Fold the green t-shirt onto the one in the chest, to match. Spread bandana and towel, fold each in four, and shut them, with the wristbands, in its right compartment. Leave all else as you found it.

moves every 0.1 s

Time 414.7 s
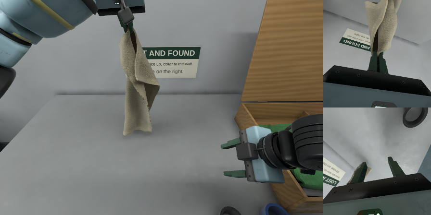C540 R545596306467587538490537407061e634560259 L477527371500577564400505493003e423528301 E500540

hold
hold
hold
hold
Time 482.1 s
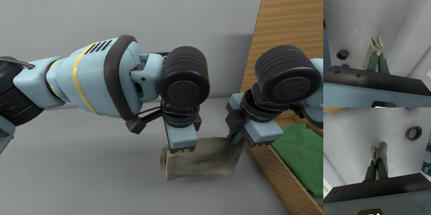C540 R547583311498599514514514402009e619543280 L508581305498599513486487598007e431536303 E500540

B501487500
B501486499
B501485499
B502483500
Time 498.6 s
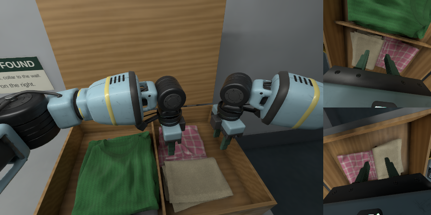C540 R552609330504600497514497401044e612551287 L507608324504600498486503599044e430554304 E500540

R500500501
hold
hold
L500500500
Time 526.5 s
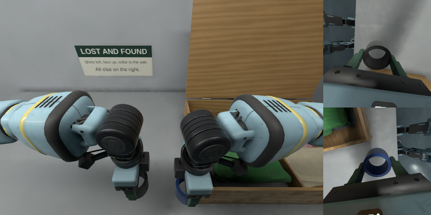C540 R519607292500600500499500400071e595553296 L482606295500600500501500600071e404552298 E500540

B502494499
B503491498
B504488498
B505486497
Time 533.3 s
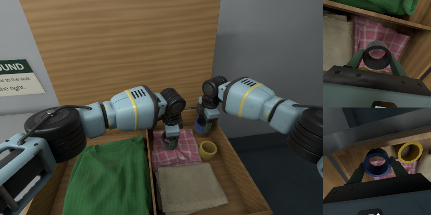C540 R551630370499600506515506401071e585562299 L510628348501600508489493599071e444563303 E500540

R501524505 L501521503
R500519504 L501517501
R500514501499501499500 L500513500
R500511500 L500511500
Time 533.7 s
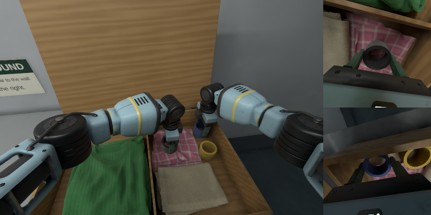C540 R551639372499600504515504401071e579566299 L510636348501600507489494599071e446567301 E500540

R500511500 L500511500
R500511500 L501510500
R500510500499500500500 L501509500
R501506500 L500506500
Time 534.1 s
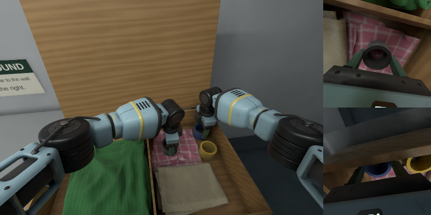C540 R551643372499600503514503401071e576569299 L510641348501600507489494599071e448570301 E500540

L499502500
hold
hold
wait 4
L499499500
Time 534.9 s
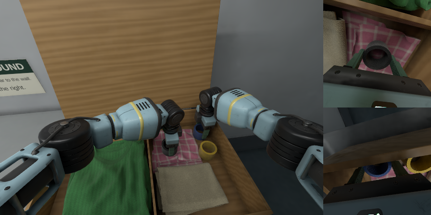C540 R551643372500600503514503401071e576569299 L510641348501600507489493599071e447570300 E500540

hold
hold
hold
R500502500 L500501500
R500502500500500500513 L500503500500500500513
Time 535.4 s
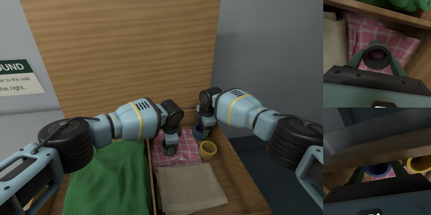C540 R551643372500600503514503401071e576569299 L510641348501600507489493599071e447570301 E500540

hold
hold
R500500501
R500499500 L500498500
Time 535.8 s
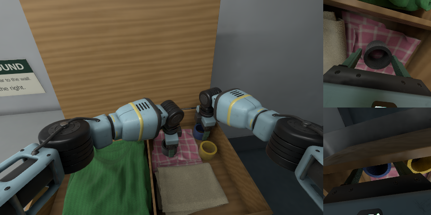C540 R551644372500600503514503401084e575569299 L510641348501600507489493599084e447570300 E500540

R500493500 L500493500e499493503
R500487500 L500488500
R500484500 L500485499
R500485499 L500485498
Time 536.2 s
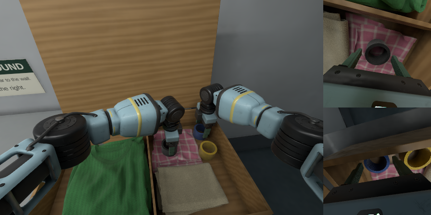C540 R551638371500600503514503401084e578567299 L510636348501600507489493599084e446567301 E500540

R500485499e508489501 L500485499
R499484498e509488501 L500484499
R500478493502499500500e520488497 L497479496501500500500
R500472487503500501500e529486494 L495474491502500500500
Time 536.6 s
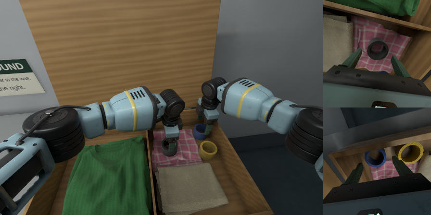C540 R551630369499600506515506401084e584562299 L509627346502600508489492599084e443563302 E500540

R500468485503500501500 L494471489502500501500
R499470483503500500500 L494473489502500501500
R499469485503500500500 L494472490502500500500
R499469485503500501500 L494472490502500500500
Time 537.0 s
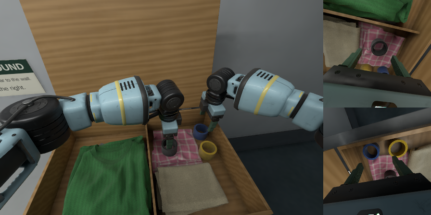C540 R550616363499599510515511402084e595556296 L506615342501599512489489599084e436557304 E500540

R499469485503500501500 L494472490
R499472485503500501500 L495474490502500501500e490483501
R499482491 L497484494
R500494497500500500500 L499495498
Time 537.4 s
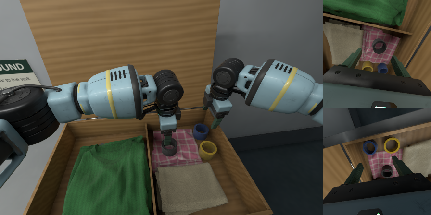C540 R550606358498599514514514402084e602551293 L504606339500599514489486598084e431551304 E500540

L500500500
hold
L500500500
B499502499
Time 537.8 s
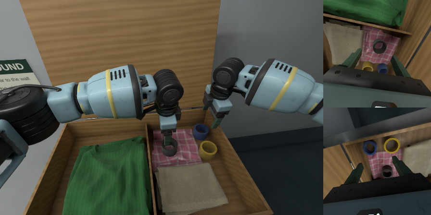C540 R550606358498599514515514402084e602551293 L504606339500599514489486598084e431550304 E500540

B497506497
B495509495
B493513493
B491517490
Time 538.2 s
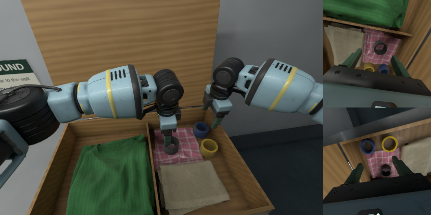C540 R550606358498599514515514402084e602551294 L504606339500599514489486598084e432551304 E500540

B489520488
B488523487
B486526485
B484529483
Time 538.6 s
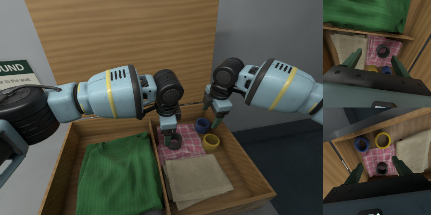C540 R550606358498599514515514402084e603551294 L504606338500599514489486598084e432551304 E500540

B483531482
B483533481
B482535480
B481536479
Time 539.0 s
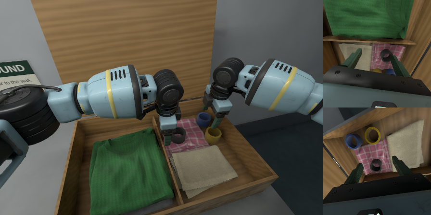C540 R550606358498599514515514402084e603551295 L504606338500599514489486598084e432551305 E500540

B480538478
B480538478
B480539478
B480539478
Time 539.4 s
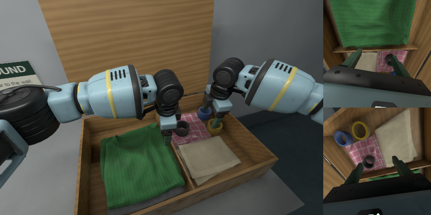C540 R550606358498599514515514402084e603551295 L504606339500599514489486598084e433551305 E500540

B480538478
B480537478
B481536479
B482535480
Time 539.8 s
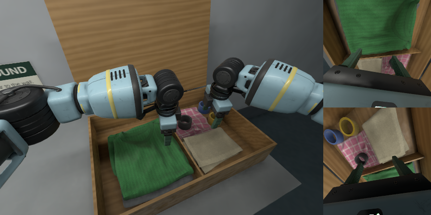C540 R550606358498599514515514402084e603551295 L504606339500599514489486598084e433551305 E500540

B482533481
B483530483
B485528484
B487525485
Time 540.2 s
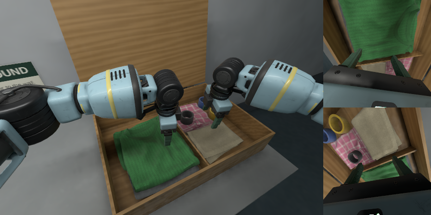C540 R550606358498599514515514402084e602551293 L504606339500599514489486598084e431551304 E500540

B489522487
B490519489
B491516491
B493512493
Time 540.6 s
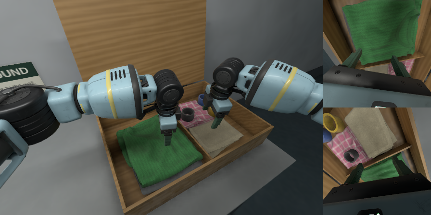C540 R550606358498599514515514402084e603551294 L504606339500599514489486598084e432551305 E500540

B496508495
B498504498
hold
hold
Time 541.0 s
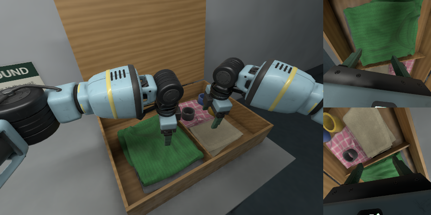C540 R550606358498599514515514402084e602551293 L504606339500599514489486598084e431551304 E500540

hold
hold
hold
R499491500502499501497 L487493502505505503526
R498481499504498501500 L475486504509510506500
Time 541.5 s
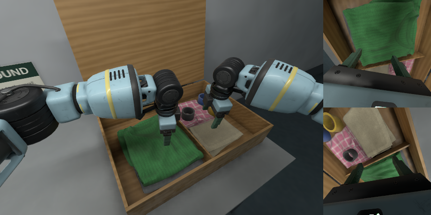C540 R550605358497599515515515402081e602551293 L502605339499599517492483598091e429550304 E500540

R497477498505498502497 L470482504510511506500
R496479498505497502500 L471483504510511506500
R497479499505497502497 L471483505511511507500
R498478499505498502500 L472483505511512507500
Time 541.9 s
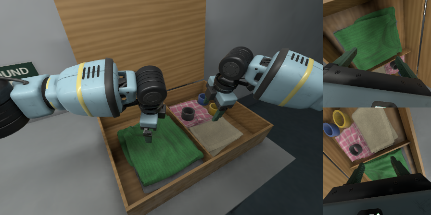C540 R548595357494597523518523405075e606547291 L489597341494594533511467594110e418544302 E500540

R497478498505498502497 L472483504510512507500
R497478498505498501500 L471483504510511506500e473485490
R497478499505498501497 L471483504511511506500
R497478499505497502500 L472483505511511507500
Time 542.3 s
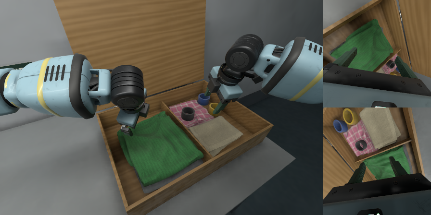C540 R547585357491595530521531407069e608544290 L477590343493586550531455584110e405538298 E500540

R497478499505497502497e505490496 L472483505510511507500
R498478499505498502500e505489496 L473482504510511506500
R497478498504498502497 L473482504511511506500
R496479498504498502500 L472483504511511507500
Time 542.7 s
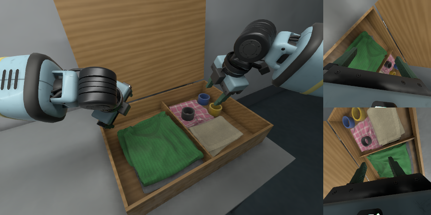C540 R546575356487592536523538411063e610540288 L465582345494576564549446569110e392534291 E500540

R497478499505497501497 L472482504511511507500
R498478499505497501500 L473482504510511507500
R497478499505498502497 L473482503510511507500
R497478499505498502500 L473482503511512506500e470499470
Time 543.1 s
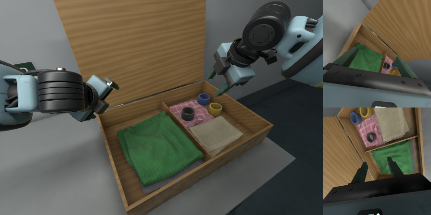C540 R544565356483589543525546415057e611537287 L453574347499565576565442549110e379534281 E500540

R497478499505498502497 L473482503511512506500
R497478498505498502500 L473482505511511506500
R495478500505497502497 L473483512511511507500
R493478502505497501500 L474483519511511507500
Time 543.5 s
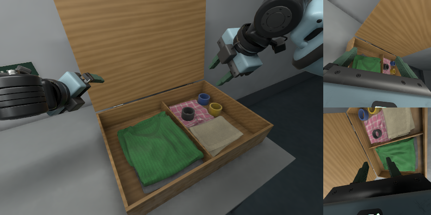C540 R543557355480585548527552419051e612535286 L442567349507553585576442530110e367535267 E500540

R492477503505498501497e497489500 L474483522511511506500
R492477502505498502500e498489499 L474483522510512506500
R493477502505497502497 L474483521511512507500
R493477502505497502500 L474483521511512507500
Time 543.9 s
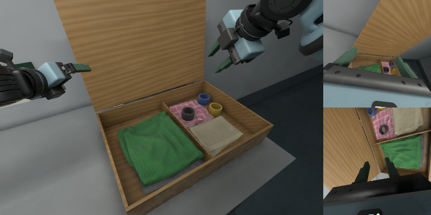C540 R539545356475580554529560425045e611531286 L430558360520538590586448503110e362538257 E500540

R493477502505498502497 L475485522511511507500
R492477502505498502500 L475484522511511506500
R492477502505498502497 L475484521511512506500
R493478502505498501500 L476484519510512506500
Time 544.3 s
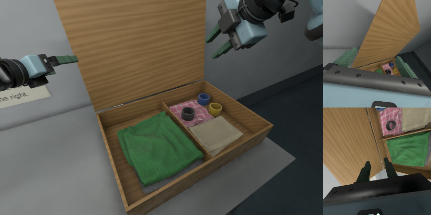C540 R536536357472576559529565430039e609528286 L420553368531527591589457483110e360538253 E500540

R495484501504498501497 L484488513507508505500e502484500
R497491501 L491492508505504503500
R499495501501499501497 L496496506503504502500
R499495501 L498499505502504501500
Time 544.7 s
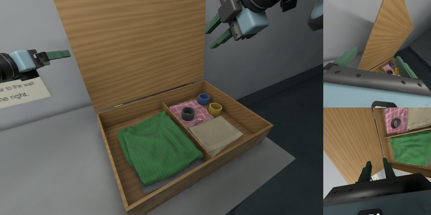C540 R534530358469572562530569434033e608526287 L413548374540520589588465468110e361532254 E500540

R498494500502500500497 L494495505503503501500
R497494500502499500500 L490494506504501502500e507478502
R498494500501499501497 L490491506504501502500e503492501
R498494501501499501500 L491497506503503502500e502498503
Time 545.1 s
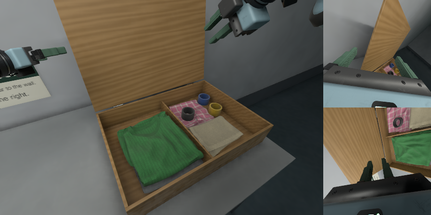C540 R534528358468571563530570436027e607525287 L410546376542516589588469464110e363524255 E500540

R496486501503499501500 L485492512506507504500e505496507
R494480502505498501500 L478488517509511506500e508498514
R492477502505498502500 L475486519510512507500e509504520
R492477501505498502500 L476485518510511506500e509509523
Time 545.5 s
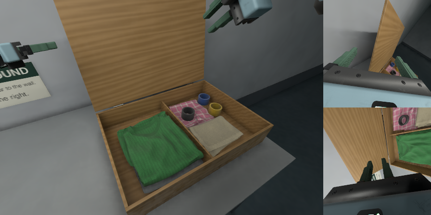C540 R531520359465566566530575441027e605523287 L402540383554509584583481448110e367523261 E500540

R495487501503499501497 L486492511506506504500e506507515
L495499503
L500497500501500500500
hold
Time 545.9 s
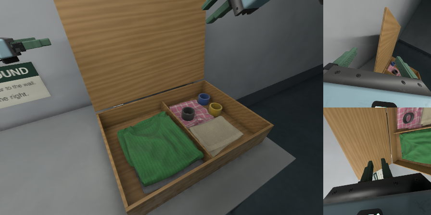C540 R530516359464564568530577443024e604521287 L398538386559507581581487442110e368525264 E500540

hold
hold
hold
hold
hold
